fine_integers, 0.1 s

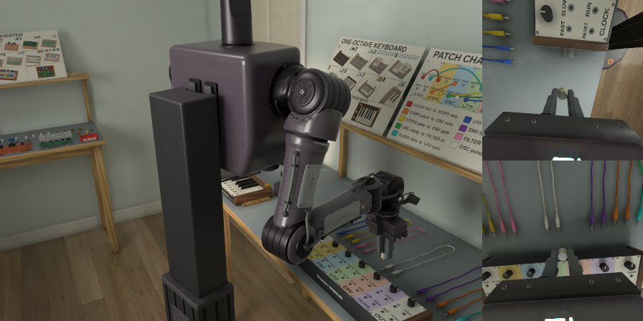R 355 -239 101, 7 -1 -100, -27 -96 -1, 19. L 354 113 84, 0 -1 -100, -97 26 0, 19. Base. Camera -609 -791 804, 60 71 -37, 76 -65 -4
35506,-23946,10079,31109,-4210,1125,1870,35436,11346,8375,19105,-24903,71,1868,0,0,0

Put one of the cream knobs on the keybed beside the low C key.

35470,-24085,10050,31109,-4211,1121,27,35398,11191,8404,19101,-24917,81,0,110,466,0
